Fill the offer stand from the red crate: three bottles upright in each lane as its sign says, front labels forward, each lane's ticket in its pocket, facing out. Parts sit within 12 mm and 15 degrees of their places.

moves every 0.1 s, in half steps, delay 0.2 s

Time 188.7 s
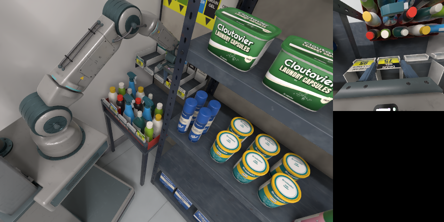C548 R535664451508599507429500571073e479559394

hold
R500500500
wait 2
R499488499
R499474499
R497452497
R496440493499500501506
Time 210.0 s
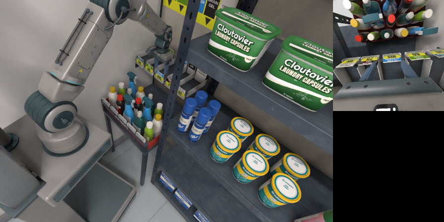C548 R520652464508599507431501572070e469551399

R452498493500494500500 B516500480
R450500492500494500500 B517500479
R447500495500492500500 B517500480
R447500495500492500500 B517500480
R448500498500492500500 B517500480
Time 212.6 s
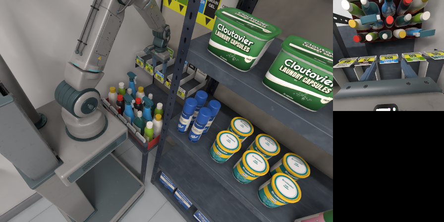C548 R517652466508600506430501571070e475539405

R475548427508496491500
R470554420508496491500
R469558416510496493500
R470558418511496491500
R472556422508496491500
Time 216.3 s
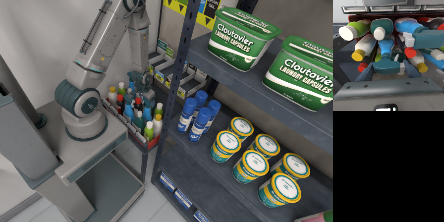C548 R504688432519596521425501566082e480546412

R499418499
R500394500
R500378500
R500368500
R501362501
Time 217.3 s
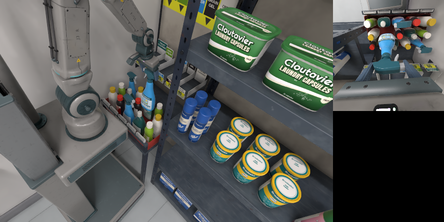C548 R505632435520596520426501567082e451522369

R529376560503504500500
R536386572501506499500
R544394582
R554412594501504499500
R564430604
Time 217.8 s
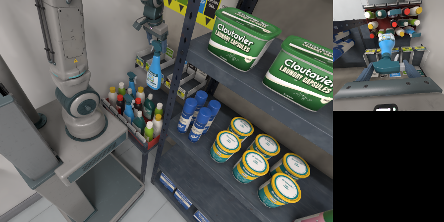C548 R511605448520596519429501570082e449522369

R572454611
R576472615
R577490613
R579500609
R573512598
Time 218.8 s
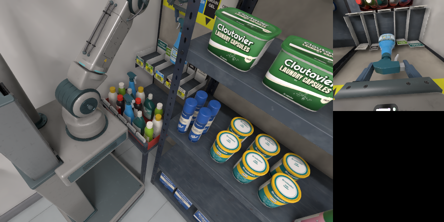C548 R545597497520596519429501571082e484548412

hold
hold
hold
R500496500
hold
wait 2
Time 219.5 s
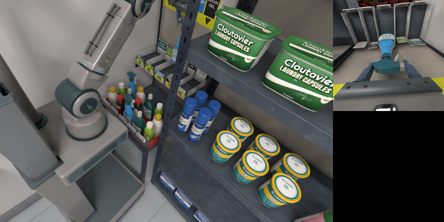C548 R546598498521596519429501571082e485549413

R501512499
R503528500
R504542501
R504542501
R504540501
R503534503
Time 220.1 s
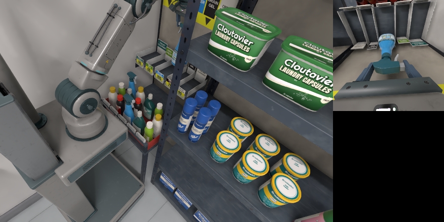C548 R547604498521596519429501571082e486549414

R503524503
R501514501
R501504501
R500506500500500500510
hold
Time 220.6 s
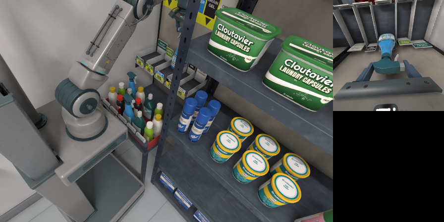C548 R548611499521596519429501571082e487551415

R500504500
hold
hold
hold
hold
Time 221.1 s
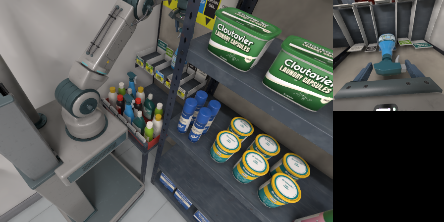C548 R548612499521596519429501571092e487551415

hold
hold
hold
hold
R500486500
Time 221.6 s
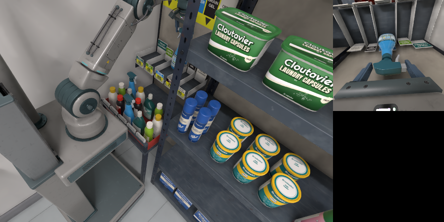C548 R548612499521596519429501571092e487551415

R500470500
R500450500
R499442499500500500460
R486452495499492501460
R469470490499484501465
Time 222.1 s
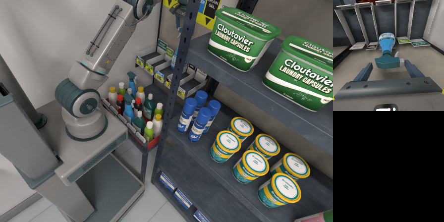C548 R548605499521596519429501571088e487551415

R450494483497474503500
R436512481497468503500
R424532479497462503500
R416544476494456503500e481462455
R408558472494452503500e483468460
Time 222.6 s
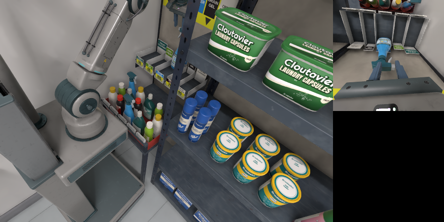C548 R537602496515597521417501556038e483545410

R404568474494448503500
R400578472494446503500
R399584474493444502500
R399592474493444502500
R400596475492442500500
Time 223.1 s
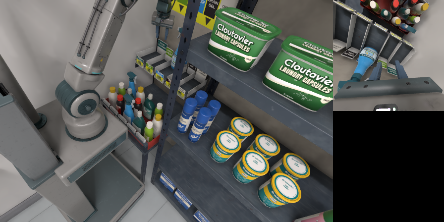C548 R513618489504598520401501515038e478537400

R404598479493442499500
R410600482493444499500
R417602486493448499500
R425602490493450499500
R433600498494454497500
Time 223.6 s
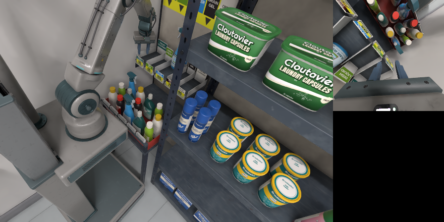C548 R489643484497599514406502466038e477538402

R446596505497460497500
R462590514497466497500
R474584516497470497500
R485572519497476497500
R492556517499482499500
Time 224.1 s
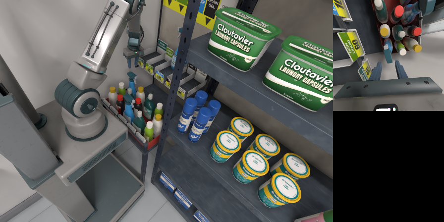C548 R475668485495600508424501435038e480548415

R498536511
R500518506500496500500
hold
hold
R500500500
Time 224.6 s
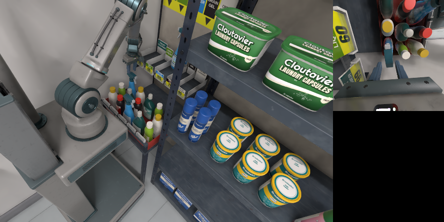C548 R474678488495600506432501426038e481556424

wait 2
R500514497
R501528496
R501540496
R503538497
R501534499
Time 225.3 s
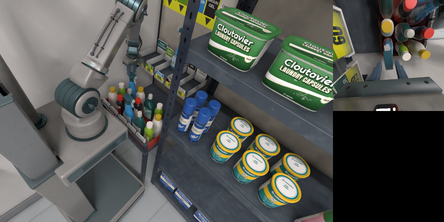C548 R474682488495600506432501427038e481558425

R500524500
hold
hold
hold
R501500499500500500462
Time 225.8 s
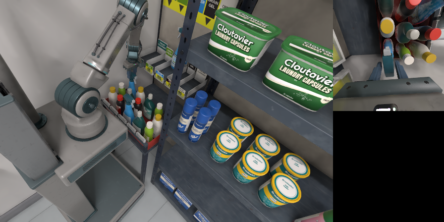C548 R474688488495600506432501427038e482562429

hold
hold
hold
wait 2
R500486500
R500470500
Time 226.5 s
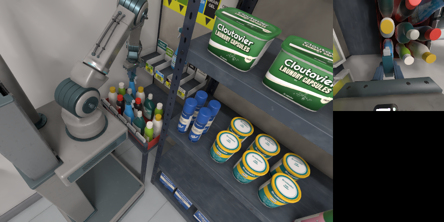C548 R474688487495600506432501427024e482562428

R500442500
R499418499
R500392500
R500378500
R500366503501500499500
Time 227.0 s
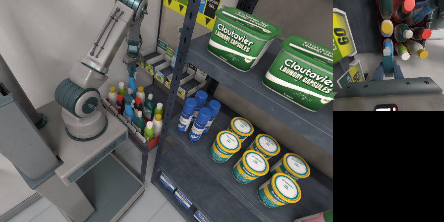C548 R474676487495600505432500427024e481557424

R500362500501504499500
R505360494501520499500
R509364487501538499500
R518368481501558499500
R523374478501574499500
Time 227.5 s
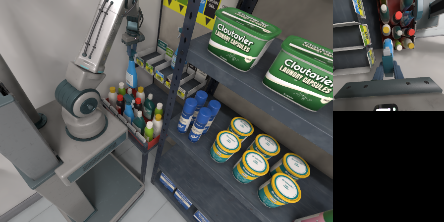C548 R475643486496600505426500433024e476541409

R530380473501588499500
R534386472501598499500
R541394470501604499500
R547404473500606497500
R556416475500608497500
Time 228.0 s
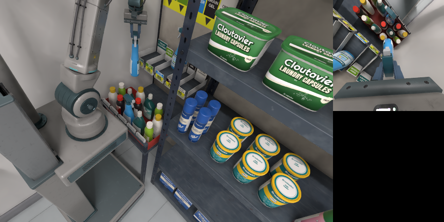C548 R481613480500600507400500498024e465530395

R563426479501608499500
R570440483501608499500
R576452489501608499500
R583468499501608499500
R588480505501608499500
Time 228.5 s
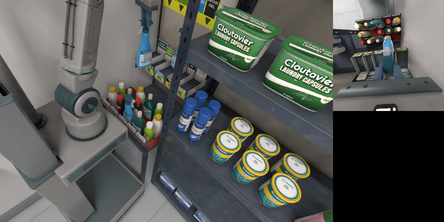C548 R496594474506600504440501580024e461527390

R588492508500608500500e543528545
R588500514500606500500
R587506518501598499500
R581512521500590497500
R572516526499574499500
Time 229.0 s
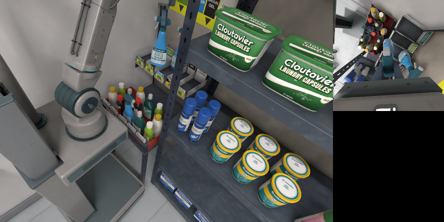C548 R518591476507600498528500596024e469533400

R563520529500556500500
R551522531501532499500
R538520527
R519510518500502500500
R507502507
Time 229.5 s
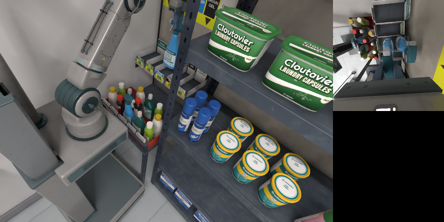C548 R534597483506600495571499571024e480546414

hold
R497496497
hold
hold
hold
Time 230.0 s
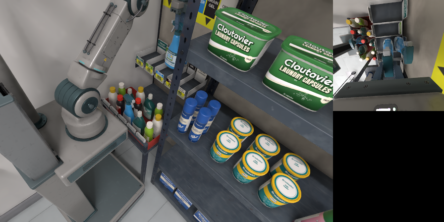C548 R536598485506600495571500570024e482550417

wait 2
R501512501
R504528504
R506542505
R504544504
R504540504
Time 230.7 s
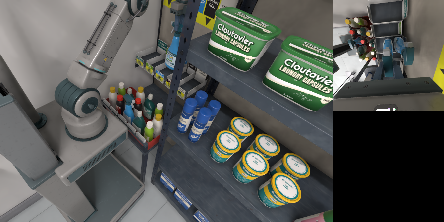C548 R536601485506600495571499571024e482550417

R503532503
R503522503
R503514503
R501504501
R500504500500500500510
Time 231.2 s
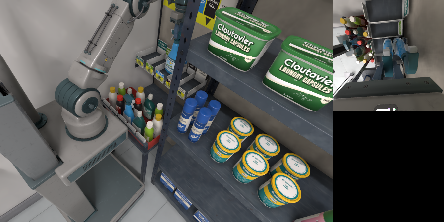C548 R538611487506600495571500571024e483552418

hold
hold
hold
hold
hold
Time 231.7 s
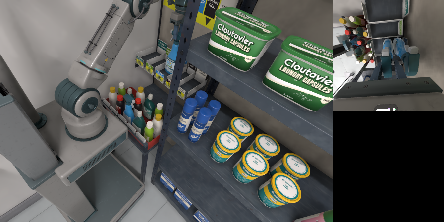C548 R538612487506600494571500571034e483553419

hold
hold
hold
hold
hold
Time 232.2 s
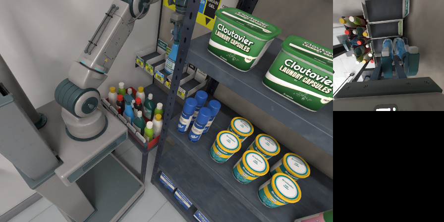C548 R538612487506600495571500571034e483552419

R500486500
R500472500
R501452499
R498442496500500500504
R485448486
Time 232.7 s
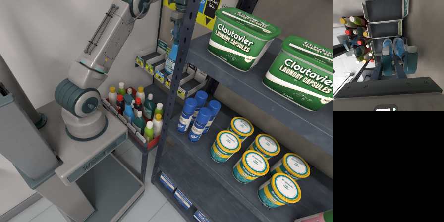C548 R538608487506600495571500571034e483552419

R468468473500498500500
R450492459
R439514448
R431540439499498499500
R426560433
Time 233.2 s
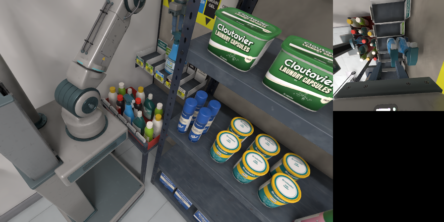C548 R531600481506600495570500571038e476542410

R421576432499496499500
R421586432
R424594432497498497500
R426600433497498497500
R427604435
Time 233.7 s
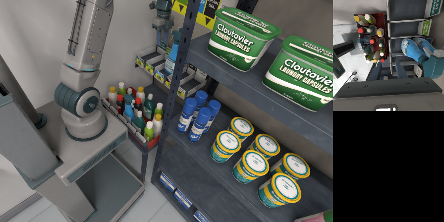C548 R514615466507600495569499573038e465532398

R430606437497498500500
R431606439496498499500
R431608441e498504511
R434610444499498499500
R440610444499498499500
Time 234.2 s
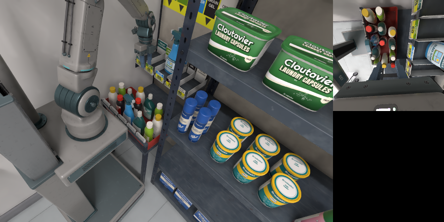C548 R496642450509599493567499574038e459528394

R442604448499498499500
R447596454499498499500
R456582462
R468566470
R480542484
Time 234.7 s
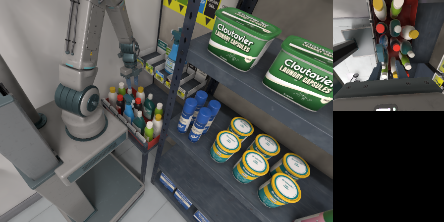C548 R481669437511599491566499575038e459533404

R493522493
hold
hold
hold
hold
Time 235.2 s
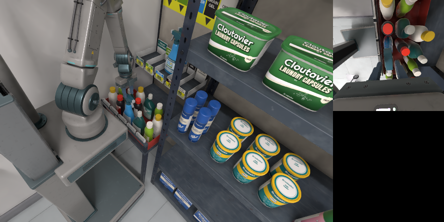C548 R476679433511599491566499575038e457538413

hold
R500512500
R500526497
R500538497
R500540500
R500534500
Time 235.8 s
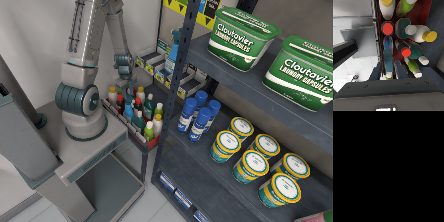C548 R476682433511599491566499575038e457539415

R500524500
hold
hold
hold
R500500500500500500462
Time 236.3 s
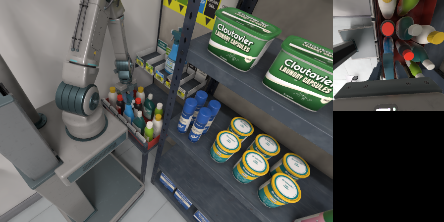C548 R476688433511599491566499575038e458545422

hold
hold
hold
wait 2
R500486500
R500470500
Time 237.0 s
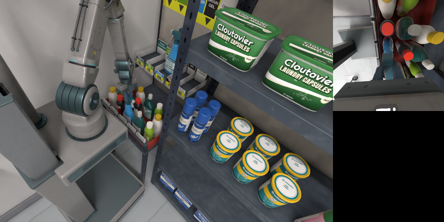C548 R476688433511599492566499575024e457545422

R500444500
R499418499e496444419
R500394500e491434396
R501378499501500499500e482434382
R500368500e470440374
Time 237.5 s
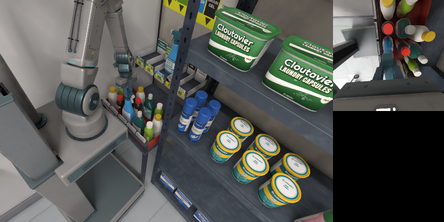C548 R476676433510599491566500575024e457538412

R500364503501496499500
R507368510503482500500
R516374515503464500500
R528384523501442499500
R534390529501428499500
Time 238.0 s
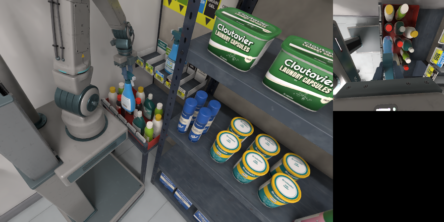C548 R477644433511599491560501580024e451524383

R541398535503414500500
R545404539503406500500
R551414542501398499500
R553420546501394499500
R553428549500392500500
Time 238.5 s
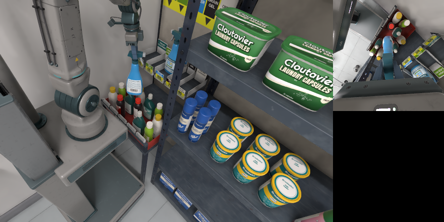C548 R486617441514599500495500600024e447521369

R557432550501392499500
R558440552501390499500
R558448552503390500500
R558458552500392500500
R560464550501392499500
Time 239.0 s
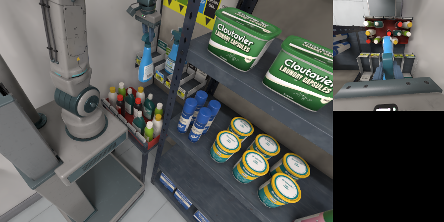C548 R500601453508599511416501555024e450522373

R558472549501394499500
R557480548503400500500
R554490545501408499500
R550496544501418499500
R544502538501432499500
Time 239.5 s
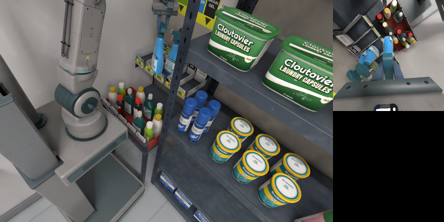C548 R515594466496599513405500468024e463527387

R538508533503448500500
R529514524503470500500
R519516518
R509510508
hold
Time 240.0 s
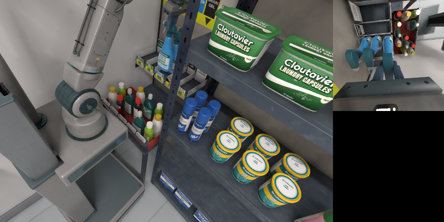C548 R524596474491599511429501429024e475535398

R501496499
hold
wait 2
R500512500
R500528500
R503542503
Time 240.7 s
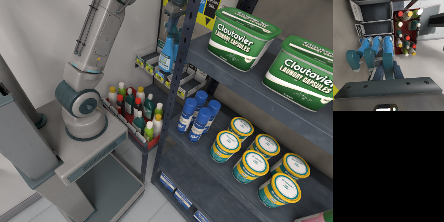C548 R525598475491599511429501429024e477536400

R506542503
R504540501
R501534501
R500524500
R500514500
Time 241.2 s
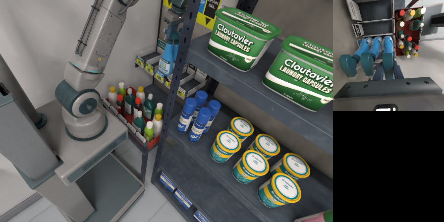C548 R526607476491599511429502430024e478537401

hold
R500504500500500500510
hold
hold
hold
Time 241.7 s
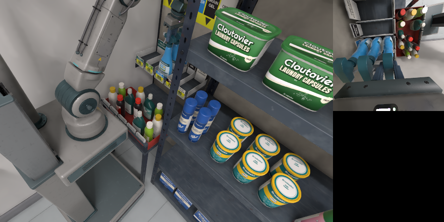C548 R526611476492599511429502429034e479538402

hold
hold
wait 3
R500486500
R500470500
R499450499
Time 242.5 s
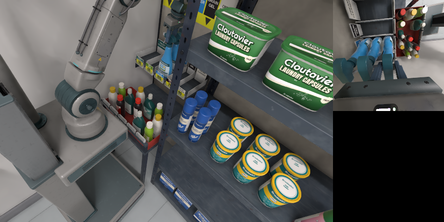C548 R526612476491599511429502429034e479538402

R497440497500500500515
R480446492500496500500
R460464487501492501500
R437488480502488504500
R424510476502484504500
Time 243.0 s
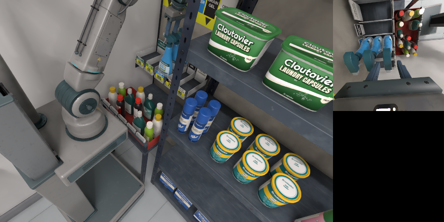C548 R525601476491599511430502429049e477536400

R414536477503482506500
R407556479506478505500
R406574481504478507500
R406588481504476507500
R409600483504474507500
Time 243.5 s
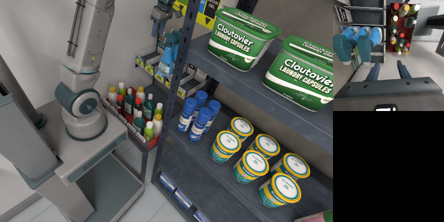C548 R503607470486598512442502418049e466529390

R412606486506472508500
R415610489505472510500e502510524
R418614489503474511500
R419616490503474508500
R423616491503476508500
